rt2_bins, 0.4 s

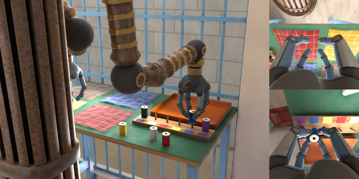R 533 -309 70, 0 0 -100, 70 72 0, 25, tips 0 -23 179, 23 0 178, 0 22 179, -22 0 179. L 370 248 94, 0 0 -100, -72 70 0, 47, tips 0 33 178, 33 0 179, 0 -33 179, -34 0 179. Base. Camera -643 -750 618, 80 50 -33, 52 -85 -2

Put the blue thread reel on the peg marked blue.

0 128 128 116 128 128 128 241 128 128 128 128 128 128 128 128 128 128 128 128 128 128 128 128 128 128 194 128 128 128 128 128 128 128 128 128 128 128 128 128 128 128
